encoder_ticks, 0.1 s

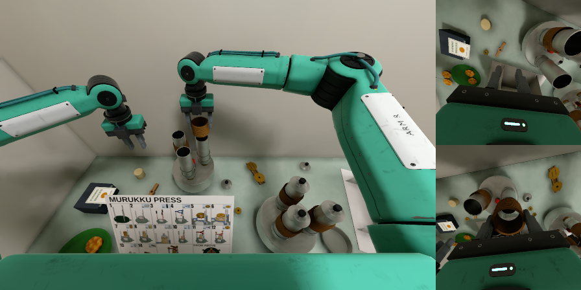R joints 103 7 -96 83 103 -88 74, 581 72 356, 0 -1 -100, 1 -100 1, 66. L joints 93 62 -87 118 94 -94 64, 500 300 324, 0 0 -100, 13 -99 0, 33. Torso joints 710. Base. Head 0 47. Camera 136 3 721, 68 0 -73, 0 -100 0
3219,2131,958,2989,3222,1047,2888,66,3111,2753,1059,3392,3121,973,2773,33,710,0,0,2048,2047,2582

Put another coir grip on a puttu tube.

3207,2127,953,2990,3212,1055,2886,66,3112,2754,1059,3393,3121,973,2774,33,710,0,0,2048,2047,2582
